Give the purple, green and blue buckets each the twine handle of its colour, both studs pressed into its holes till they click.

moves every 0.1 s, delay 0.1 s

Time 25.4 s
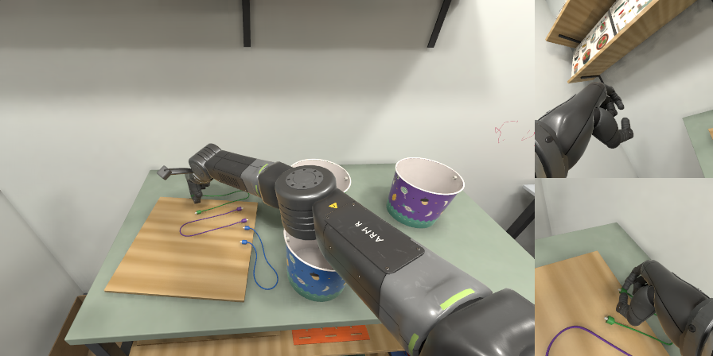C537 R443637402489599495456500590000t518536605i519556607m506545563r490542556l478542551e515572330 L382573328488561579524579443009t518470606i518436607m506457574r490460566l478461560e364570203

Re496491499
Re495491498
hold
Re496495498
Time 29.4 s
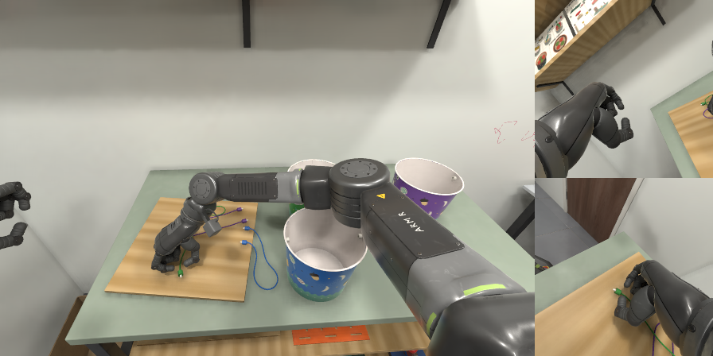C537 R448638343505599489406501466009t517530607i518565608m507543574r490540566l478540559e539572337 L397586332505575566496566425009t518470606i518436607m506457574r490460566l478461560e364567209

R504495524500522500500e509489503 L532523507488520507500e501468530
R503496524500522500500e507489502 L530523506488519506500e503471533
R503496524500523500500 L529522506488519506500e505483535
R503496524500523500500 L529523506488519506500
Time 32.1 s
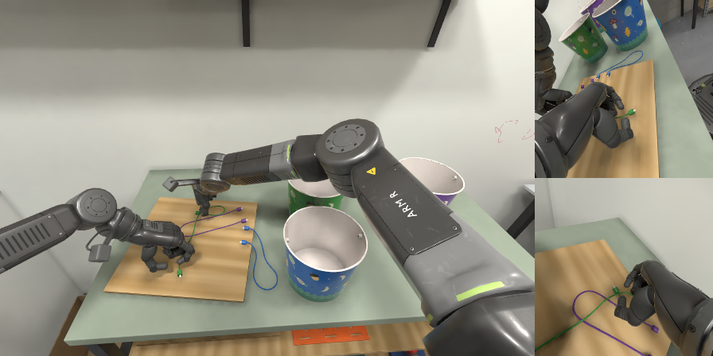C538 R451636388489599494457500590009t517530607i518565608m507543574r490540566l478540559e532556336 L444635340506599489408501461009t518470606i518436607m506457574r490460566l478461560e389570270

R500499497500510500500
R498498495500518500500
R498498494501525500500
R498498493501528500500e483509497
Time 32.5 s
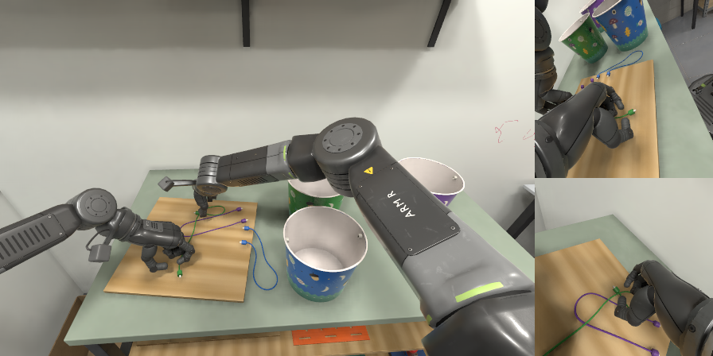C538 R451636388488599496469501595009t517530607i518565608m507543574r490540566l478540559e530555336 L444635340505599489408501461009t518470606i518436607m506457574r490460566l478461560e388570270

R499498494500527500500e486516497
R499499495500522500500e488514496
R500499497500515500500
R500499498500507499500 L501499499
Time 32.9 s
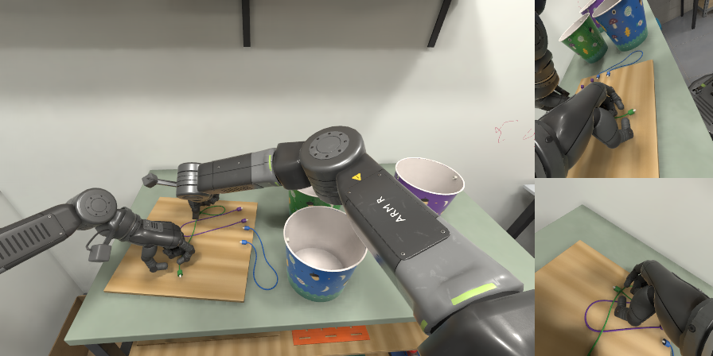C538 R450635386487599501504500600009t517530607i518565608m507543574r490540566l478540559e525559334 L444635340506599489408501461009t518470606i518436607m506457574r490460566l478461560e389570270

hold
hold
hold
hold
R500501501500498500500 L503501499
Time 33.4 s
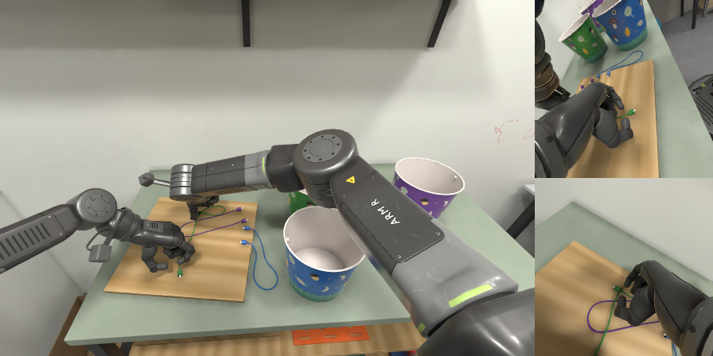C538 R450635386488599501511500599009t517530607i518565608m507543574r490540566l478540559e523559334 L444635340506599489408501461009t518470606i518436607m506457574r490460566l478461560e389570270

R499503504500497500500 L504504498500500501500
R499507506500495501500 L506508498
R499509507501493501500 L507510498499501501500
R500512506501494500500 L506512498
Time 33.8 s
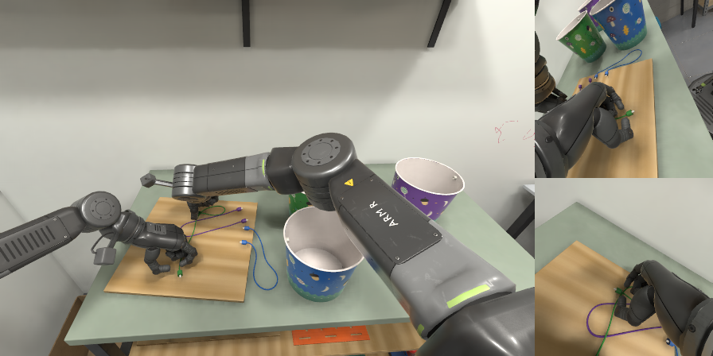C538 R449637388488599501506500600009t517530607i518565608m507543574r490540566l478540559e522561334 L446637340505599489408500461009t518470606i518436607m506457574r490460566l478461560e389571270

R500512504500496500500t500503500i500497500 L504512498t500498500i500502500e504505502
R500511501t500505500i501495500 L501510499t500495500i500505500e502503500
R500508500 L501507499
Ri501495500 Li500505500
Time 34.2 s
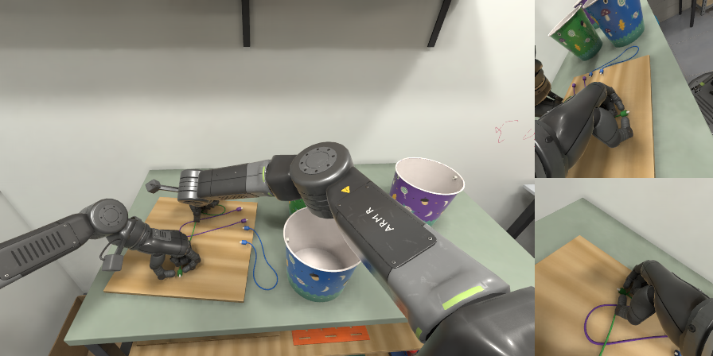C538 R449642389488599500501500600004t517533607i518561608m507543574r490540566l478540559e522565333 L447642340504599488408499461004t518467606i518439608m506457574r490460566l478461560e391573271

R501502499i500495500 L501501499i501505500
Rt500501500i500495500 Lt500503500i500501500
Rt500498500i500499500 Lt501497498i501505497m500500499r500500499l501500499
R501501499t501506497i502493496m500500499r500500499l501500499 L500499499t501489494i502510493m500500497r500500497l501500497
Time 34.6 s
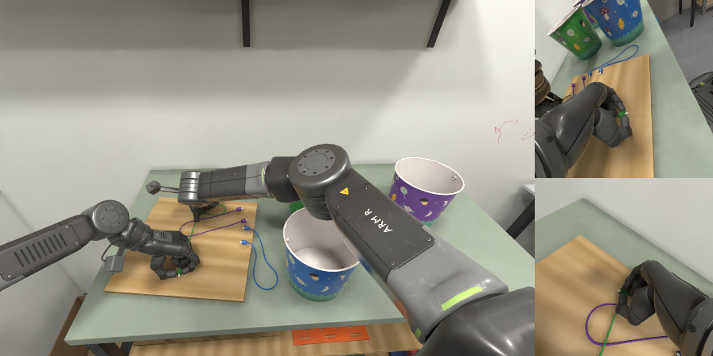C538 R448643390488599500501500600001t517534606i518557608m507543574r490540566l478540559e522565333 L447643340504599488408499462003t517467606i518442608m506457574r490460566l478461560e391574272

R501499499t502513494i503487492m500500497r500500497l501500497 L500497499t502484491i503514491
R501495499t502518491i503484489 L500493499m500500497r500500497l501500497
R502489499m500500497r500500497 L500488499501499500500t502485493i503515492m500500497r500500497l501500497
R501478499i504484490m500500497r500500497l500500498 L498481499503496499500m500500497r500500497
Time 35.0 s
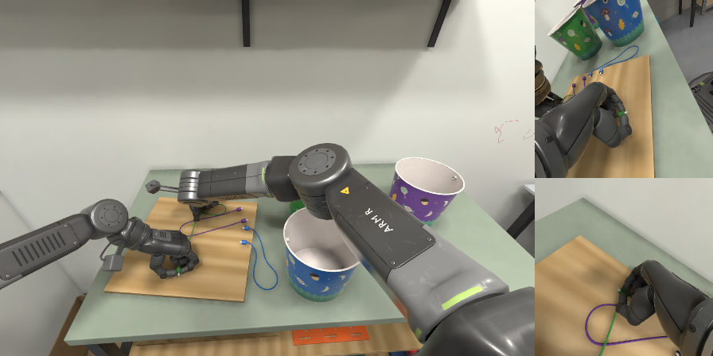C538 R449642390488599500501500600000t518536606i519556607m507543571r490540563l479540557e522565333 L447641340504599488408499461000t518464604i519443606m506457571r490460563l479461556e391573271

R501466499m500500497l500500498 L494474500505492497500t502485492m500500497r500500497l500500498
R500451499t502517490m500500497r500500497l500500498e507471502 L488466501509485495500i503515490m500500497r500500497l500500498e475483477
R501441499i504483489m500500497r500501497l500501498e508465502 L483460502513479493500e469479467
R501434498e506464500 L479457502516474492500m500500497r500499498l500499498
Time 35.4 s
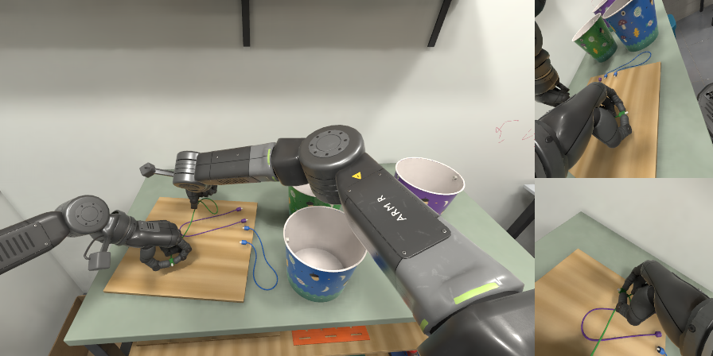C538 R449627389487599500501500600000t518536606i519556608m507544567r490540560l479540554e525558334 L444631341510600498415508449000t518464605i519444607m506457567r491460559l479461554e384568265

R501434498500499500500m500500497r500501497l500501498e508466498 L478457501517473492500
R502446497502499501500 L483464501515477493500
R505462496504498501500 L488472501512483494500m500499498r499499499l500499499
R506473495505497501500m500501499r500501499l500501499 L491479501509486495500e492483484
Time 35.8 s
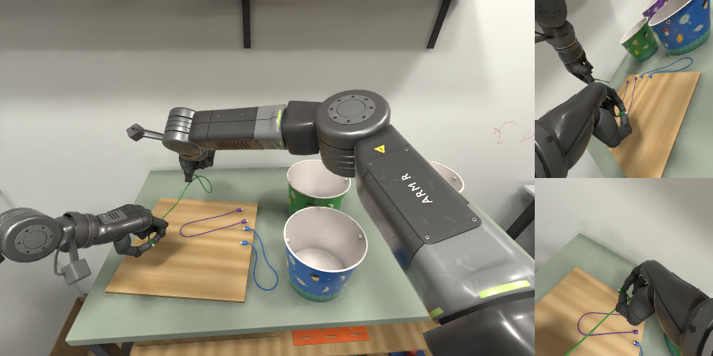C537 R449605389487599502500498600000t519536606i519556608m507544564r490541557l478541552e529544335 L436616343516596524438529427000t518464605i519444607m506457564r491459558l479460552e374558252

R508474496507497502500 L491478501508486495500e491497482
R510477492510495503500 L492477500509485495500m500499500r500499499l500499499e489520478
R513478488513494504500m500501499r499501499l500500499 L490474501510484495500e490535477
R514481486515493505500 L487474501510483495500
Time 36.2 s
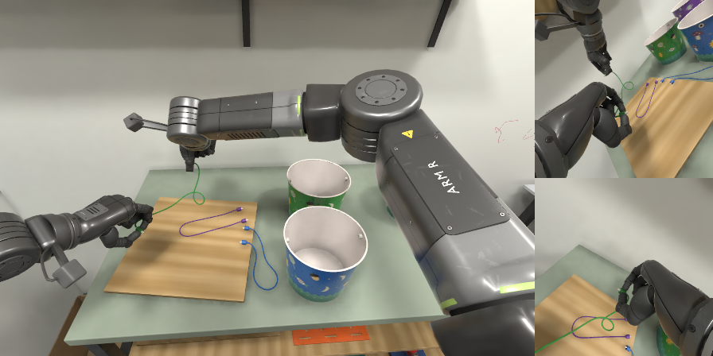C538 R452595387484598513494486599000t519536606i519556608m507545563r490542556l478542551e536538334 L432607344516591539455542421000t518464605i519444607m506455563r490458556l478458551e370556244

R519479483520490506500 L484468502513480494500
R524477480525488507500 L482462503516475493500
R528473476529486509500e552500497 L480457503518472492500
R527473475529485509500e550505495 L479456503518471491500
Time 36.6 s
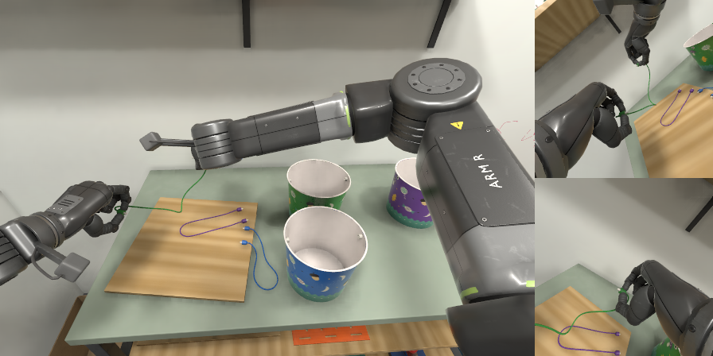C537 R459586381472588538484457589000t519536606i519555608m507545562r490543556l478542551e551534334 L425593346510580559483559421000t518464605i519444607m506455563r490458556l478458551e368571236

R525474477528486509500e546512495 L480458503518472492500
R522479480525488508500e539515495 L483463503516475493500e511525513
R517483486519491506500 L487470502513481494500
R511490491512494503500 L491481501508487496500
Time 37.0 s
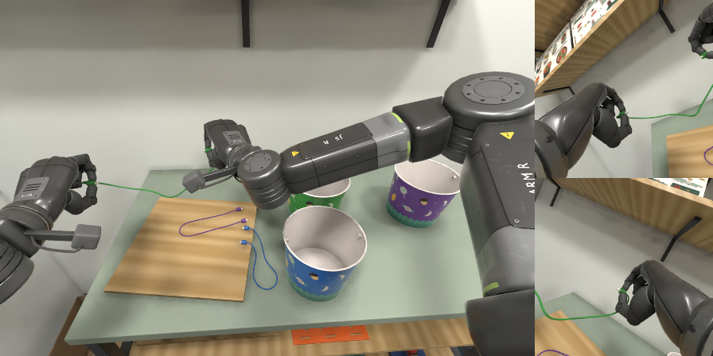C537 R467575373454566560476426563000t519536606i519555608m507545562r490543556l478542551e569537332 L416577347494565576516576437000t518464605i519444607m506455563r490458556l478458551e370582237

R505494495506497502500 L495489501505492498500
L498495500
hold
hold
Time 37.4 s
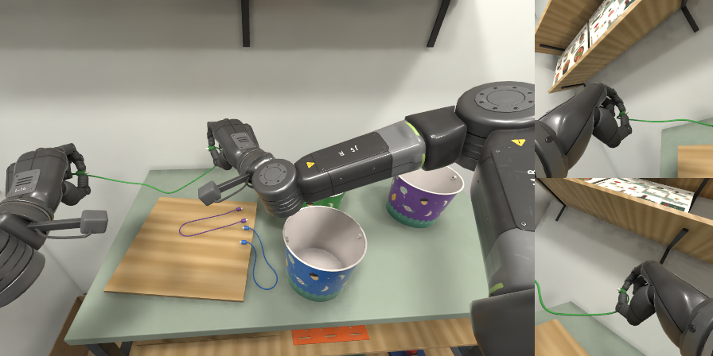C538 R469573372450560562476421557000t519536606i519555608m507545562r490543556l478542551e574540331 L414573348488560579525579444000t518464605i519444607m506455563r490458556l478458551e373585240

hold
R501499499
hold
L502499499
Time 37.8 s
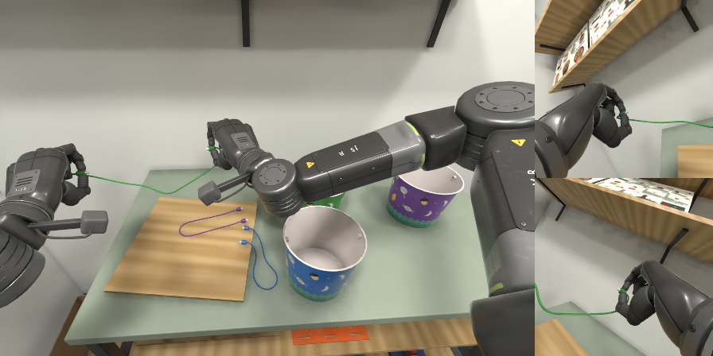C537 R469573372450560562476421557000t519536606i519555608m507545562r490543556l478542551e574540331 L414573348488560579524579443000t518464605i519444607m506455563r490458556l478458551e373585240

hold
hold
hold
hold
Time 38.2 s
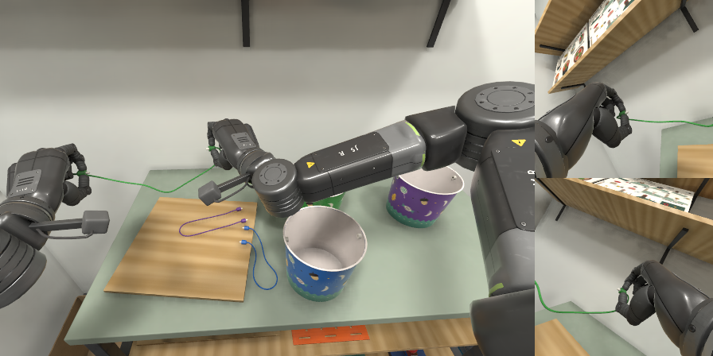C538 R469573372450560562476421557000t519536606i519555608m507545562r490543556l478542551e574540331 L414573348488560579524579443000t518464605i519444607m506455563r490458556l478458551e373585241

hold
hold
hold
hold
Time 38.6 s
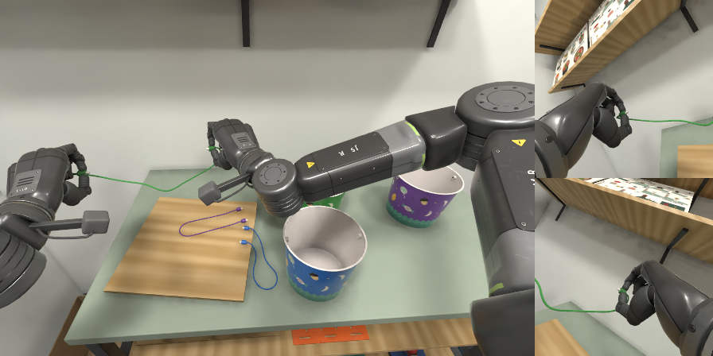C537 R469573372450560562476421557000t519536606i519555608m507545562r490543556l478542551e574540331 L414573348488560579524579443000t518464605i519444607m506455563r490458556l478458551e373585241

hold
hold
hold
hold
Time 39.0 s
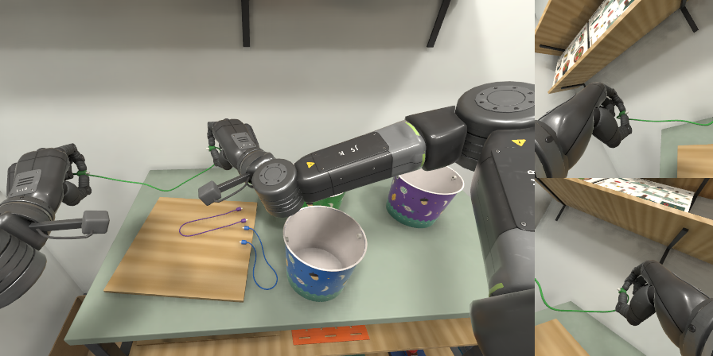C537 R469573372450560562476421557000t519536606i519555608m507545562r490543556l478542551e574540331 L414573348488560579524579443000t518464605i519444607m506455563r490458556l478458551e373585241

B500500497
B500500487
B500501471
B500501456
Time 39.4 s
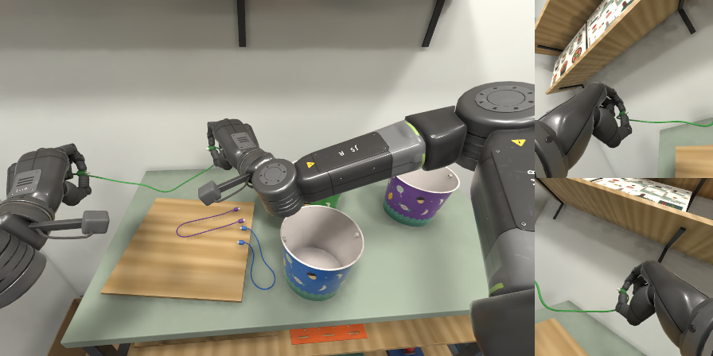C537 R469573372450560562476421557000t519536606i519555608m507545562r490543556l478542551e573540332 L414573348488560579524579443000t518464605i519444607m506455563r490458556l478458551e373585239

B500501443
B500501434
B500501427
B500501424
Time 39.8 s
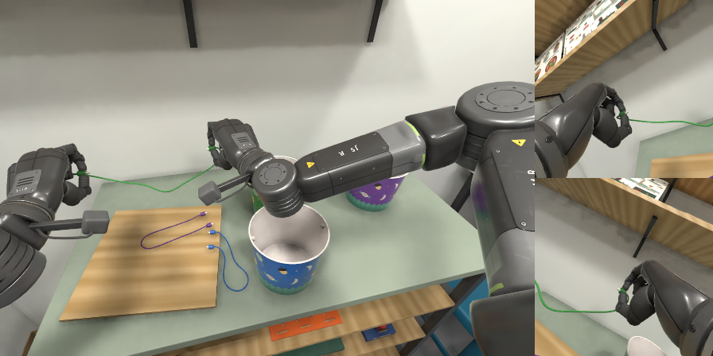C538 R469573372450560562476421557000t519536606i519555608m507545562r490543556l478542551e572540333 L414573348488560579524579443000t518464605i519444607m506455563r490458556l478458551e373585237

L500499499 B501502424
B501502427
B500501436
B500501445
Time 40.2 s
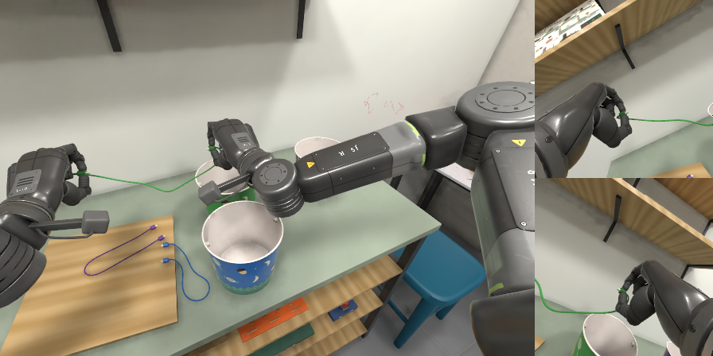C538 R469573372450560562476421557000t519536606i519555608m507545562r490543556l478542551e572540333 L414573348488560579524579443000t518464605i519444607m506455563r490458556l478458551e373585238

B500501458
B500500472
hold
hold
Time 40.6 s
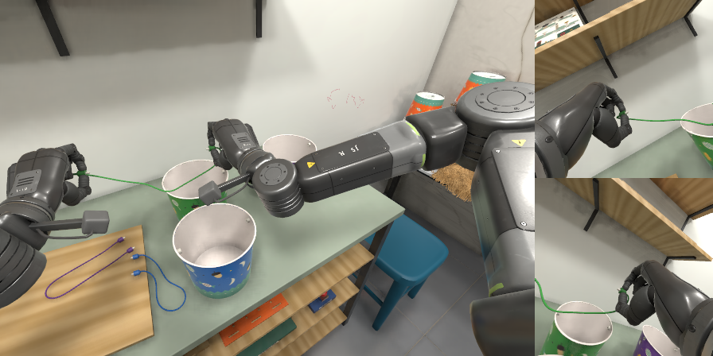C537 R469573372450560562476421557000t519536606i519555608m507545562r490543556l478542551e574540331 L414573348488560579524579443000t518464605i519444607m506455563r490458556l478458551e373585240

hold
hold
hold
hold
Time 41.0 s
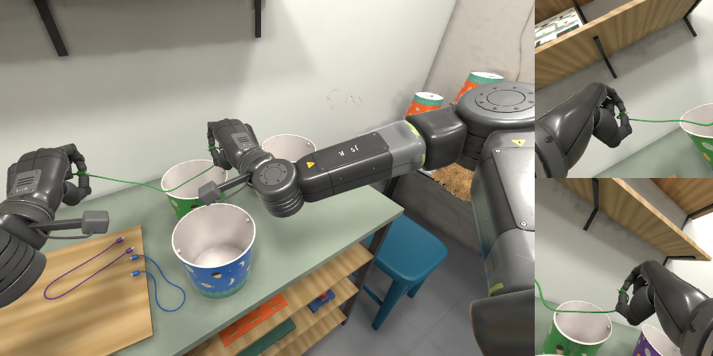C537 R469573372450560562476421557000t519536606i519555608m507545562r490543556l478542551e574540331 L414573348488560579524579443000t518464605i519444607m506455563r490458556l478458551e373585241

L501499499
hold
hold
hold
R505501503497498498500 L507501501497498498500
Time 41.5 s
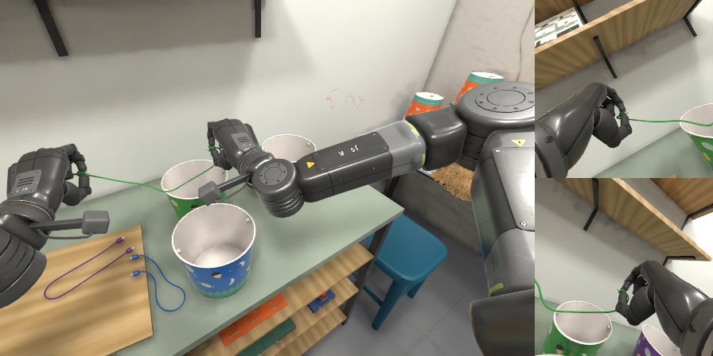C537 R469573372450560562476421557000t519536606i519555608m507545562r490543556l478542551e574540331 L414573348488560579524579443000t518464605i519444607m506455563r490458556l478458551e373585241

R511503508493497496500 L516503504493496495500
R520507517487495492500 L530506509487494492500
R527510522482492489500 L540509512482492489500e530495554
R531512526478490487500 L546512515478490487500e540493561
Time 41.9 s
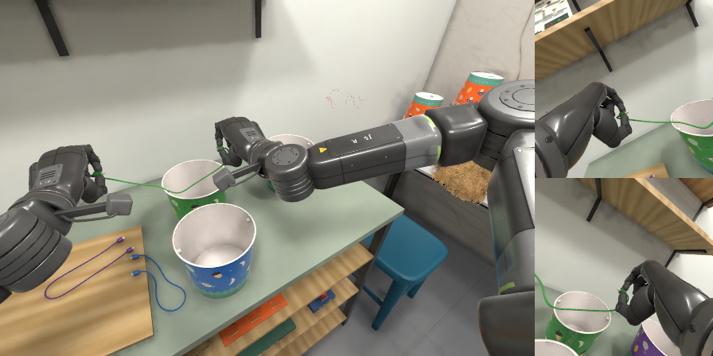C537 R474576376452571552467431564000t519536606i519555608m507545562r490543556l478542551e580538329 L422576350489570570534569436000t518464605i519444607m506455563r490458556l478458551e377586249

R529512525477490488500e510470484 L544513515478489487500e544491557
R518508520482493491500 L531510512483492489500
R506505513489496494500 L514508509489496493500
R499505507493498495500 L502505507492498495500
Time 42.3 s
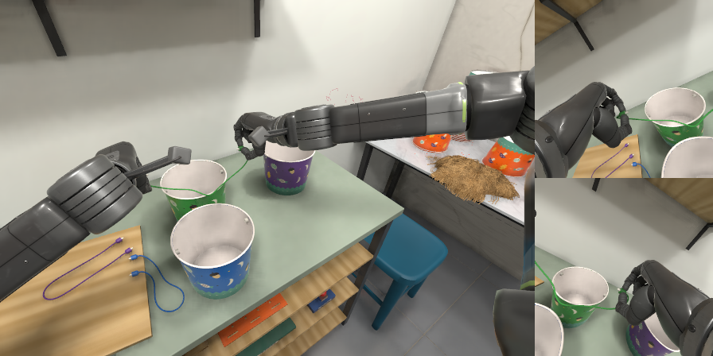C538 R483582384459588525451456575000t519536606i519555608m507545562r490543556l478542551e583528322 L436581355495587548552544426000t518464605i519444607m506455563r490458556l478458551e391583269

R498505507493498495500e477477499 L500505506493498496500
R501505509493499495500e477480499 L502505507494498496500
R502504511494499496500e480487501 L504505508494499496500
R500505511494499496500e484497505 L503506509493499496500
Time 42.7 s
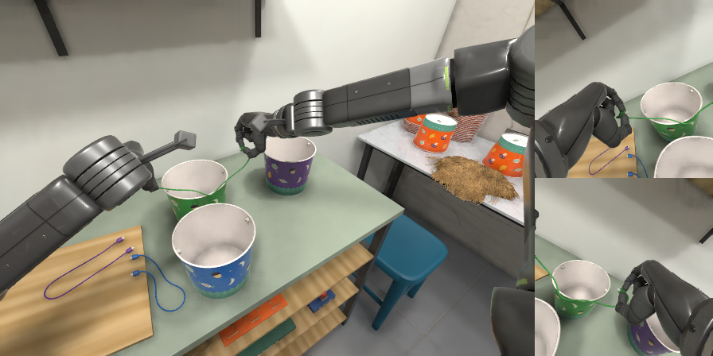C538 R485584388465592516446466578000t519536606i519555608m507545562r490543556l478542551e576519322 L438584358499592539556533424000t518464605i519444607m506455563r490458556l478458551e397582274

R494508515492500495500e485512513 L497509513492499494500
R487512519490500493500 L489513518490499493500
R484516520489499492500 L484515521490500492500
R483518522489499492500e474538522 L483516523489500492500
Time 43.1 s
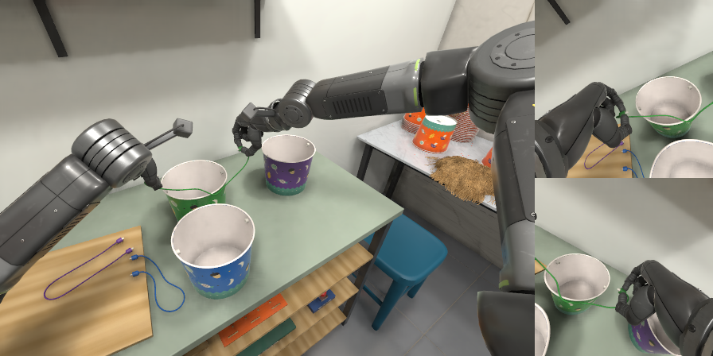C537 R482589395472596504444480580000t519536606i519555608m507545562r490543556l478542551e569523326 L436589364506596527559519421000t518464605i519444607m506455563r490458556l478458551e400581276

R483520523488500493500e465538521 L483520523489500492500
R485523519490500494500 L485522520491500494500
R489523513494500496500 L488523514494500496500
R493524508498500498500 L493523508
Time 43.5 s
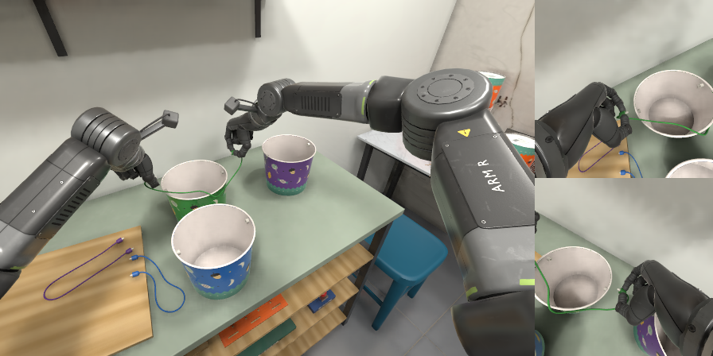C538 R476598402481598489442498582000t519536606i519555608m507545562r490543556l478542551e557537334 L431598372516598513560501420000t518464605i519444607m506455563r490458556l478458551e404580279

R496523505 L495524504
R497523504 L497524503
R497522504 L496523503
R497518503 L497519503
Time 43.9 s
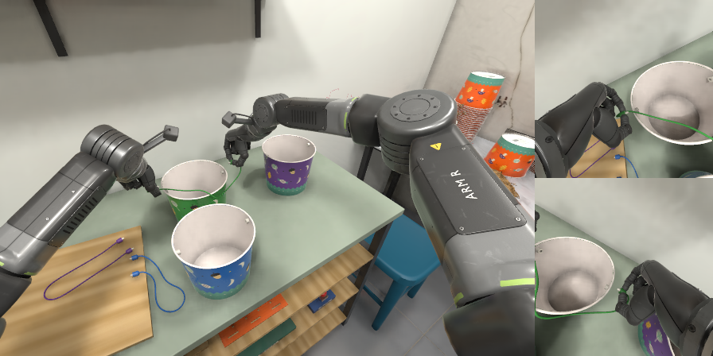C538 R474608405482598488442499582000t519536606i519555608m507545562r490543556l478542551e552545336 L429608375517598512560500420000t518464605i519444607m506455563r490458556l478458551e405583279

R498512501 L498512502
R499505499 L499505500t501483491i503516490r500499500
hold
L500499498
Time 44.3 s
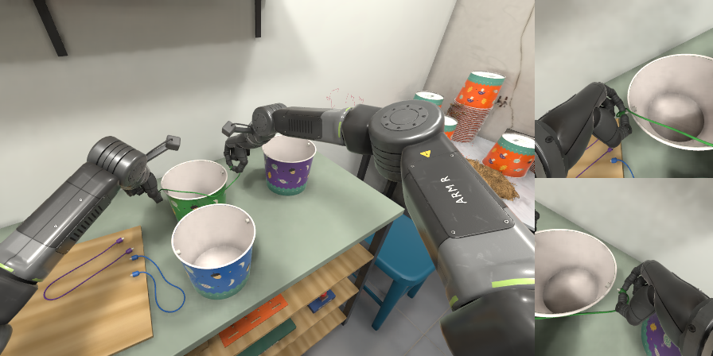C538 R474612406482598488442499582000t519536606i519555608m507545562r490543556l478542551e550549337 L428612376517598512560500420000t518464605i519444608m506455563r490457556l478458551e406586278

hold
R499499499
hold
hold
hold
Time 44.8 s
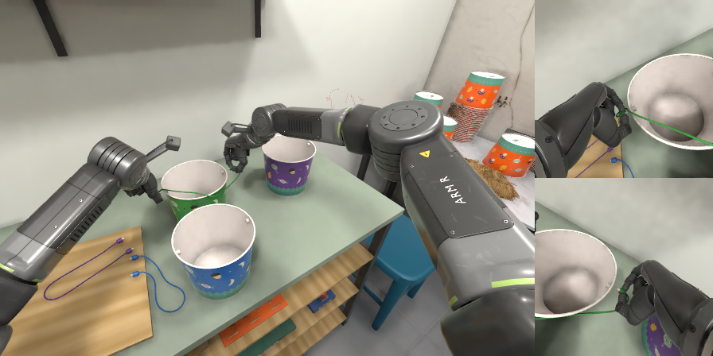C538 R474613406482598488442499582000t519536606i519555608m507545562r490543556l478542551e550549337 L428613376516598512560500420000t518463606i519444608m506455563r490457556l478458551e406586278

R500498498 L499498498
hold
R500498498 L499498498
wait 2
R498498497500501500500 L500499499501503498500
R497499495500503500500 L500499500502506496500
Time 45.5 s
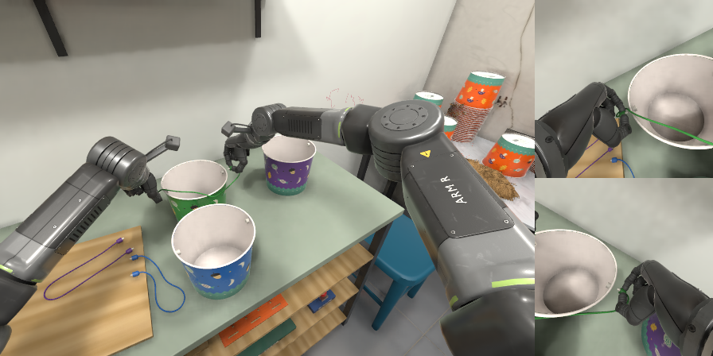C538 R474612406482598488442499582000t519536606i519555608m507545562r490543556l478542551e550549337 L428612376516598512560500420000t518463606i519444608m506455563r490457556l478458551e406586278

R495499493500504499500 L501498501504509495500
R495499493500504499500e495489498 L501498502505511494500
R495498493500503500500 L502498502504509495500e494501496
R496499494500502500500 L503499501502506497500
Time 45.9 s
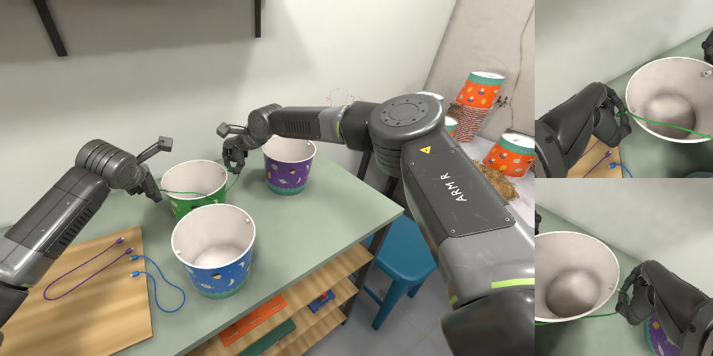C538 R472612404482598489446499584000t519536606i519555608m507545562r490543556l478542551e549545336 L429612377524596514550500414000t518463606i519444608m506455563r490457556l478458551e404588276

R496498496 L503497501
R497499497 L503500500
L501500500
R499500498 L501500500
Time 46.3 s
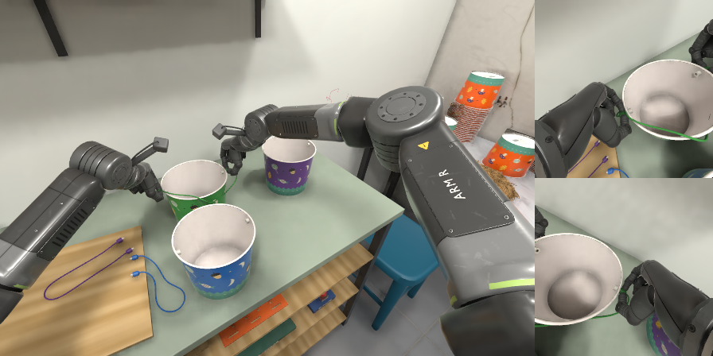C538 R471613403481598489448500585000t519536606i519555608m507545562r490543556l478542551e548544336 L430612378527595514546501411000t518463606i519444608m506455563r490457556l478458551e403587276

R498501498 L500501500
R498502499 L501502500
hold
hold
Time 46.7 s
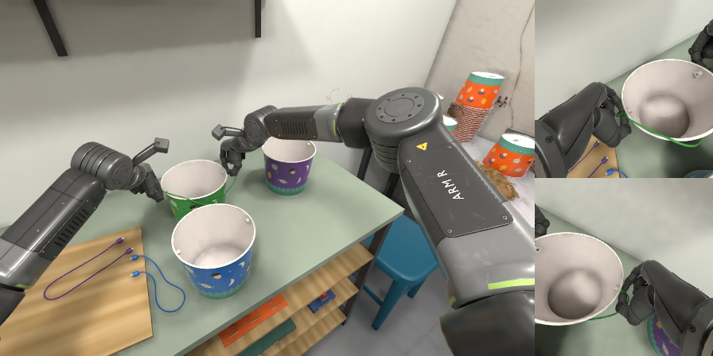C538 R471613403481598489448499585000t519536606i519555608m507545562r490543556l478542551e548544336 L430613378527595515546501411000t517463606i519444608m506455563r490457556l478458551e403588276

L500499499
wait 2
L501497498
L502496498
L503495498
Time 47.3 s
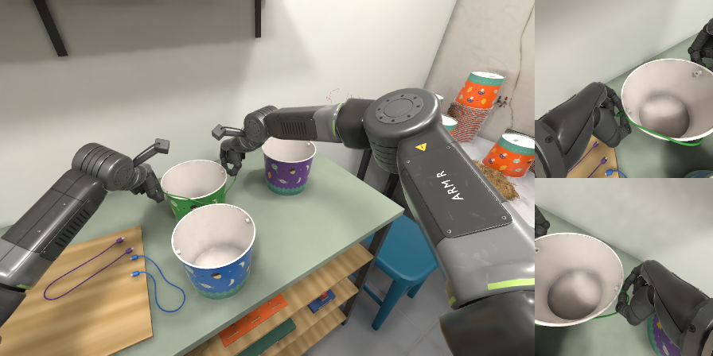C538 R471613403481598489448499585000t519536606i519556608m507545562r490543556l478542551e547544336 L430613378527595514546501411000t517463606i518443608m506455563r490457556l478458551e404588276

L504496500
R499500498 L504497500
hold
L502500500
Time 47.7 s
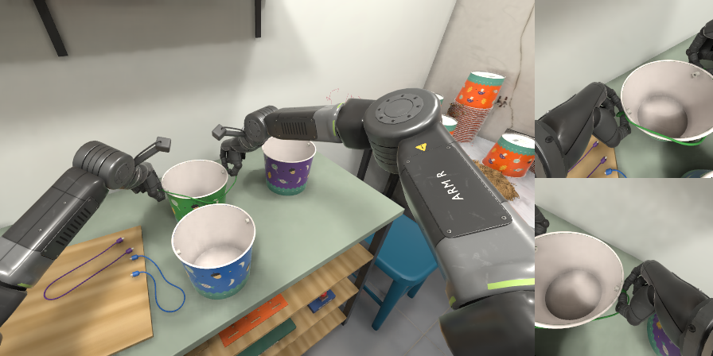C538 R471613404481598489448500585000t519536606i519556608m507545562r490543556l478542551e548544336 L431612378527595515546501411000t517463606i518443608m506455563r490457556l478458551e404587276

hold
L502501500
L502502500
hold
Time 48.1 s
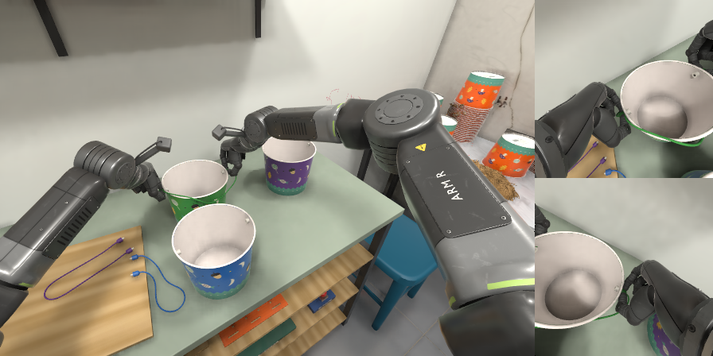C538 R471613404481598489448499585000t519536606i519556608m507545562r490543556l478542551e548545336 L431612378527595515546501411000t517463606i518443608m506455563r490457556l478458551e404587276

L502501500
hold
L502500500
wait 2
L501500499
